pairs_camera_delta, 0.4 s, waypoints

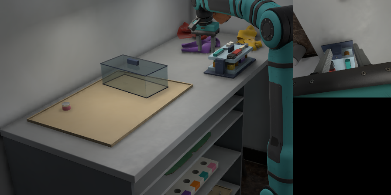R 261 -213 1870, 13 85 51, -85 -17 49, 52. Base. Camera 735, -6 -91 -41

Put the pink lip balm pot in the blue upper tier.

position x=-164 y=+29 z=-63 rotation rx=-2.2 ry=-3.4 rz=+0.1
